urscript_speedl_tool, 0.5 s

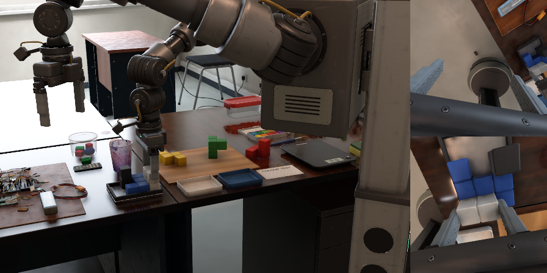R -157 554 1348, 0 100 0, -40 0 92, 60. L -319 318 1114, 0 100 0, 41 0 91, 110. Base. Camera 621, 0 32 95, 100 1 0

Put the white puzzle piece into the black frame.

speedl(in_tool([-0.001, -0.001, 0.002, 0.00, 0.01, 0.00]), a=5) # right
rq_move(82) # right
speedl(in_tool([0.000, 0.000, 0.000, 0.00, 0.00, 0.00]), a=5) # left
rq_move(0) # left
set_base([0.000, 0.000, 0.000])
